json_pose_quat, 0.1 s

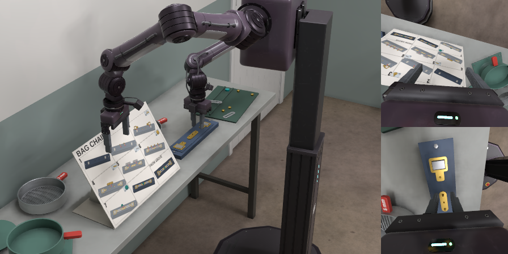R 369 -97 60, 0 0 -100, -98 19 0, 29. L 434 463 288, 0 0 -100, 0 100 0, 110. Base. Camera -409 1855 1259, 33 -80 -50, -93 -38 -2
{"right": {"position": [0.369, -0.097, 0.060], "rotation": [0.001, 0.638, -0.770, -0.001], "gripper": 0.029}, "left": {"position": [0.434, 0.463, 0.288], "rotation": [0.001, 0.000, -1.000, 0.001], "gripper": 0.110}, "base": [0.000, 0.000, 0.000]}

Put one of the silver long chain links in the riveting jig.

{"right": {"position": [0.356, -0.140, 0.060], "rotation": [0.002, 0.620, -0.784, -0.001], "gripper": 0.034}, "left": {"position": [0.434, 0.462, 0.288], "rotation": [0.001, 0.000, -1.000, 0.000]}}
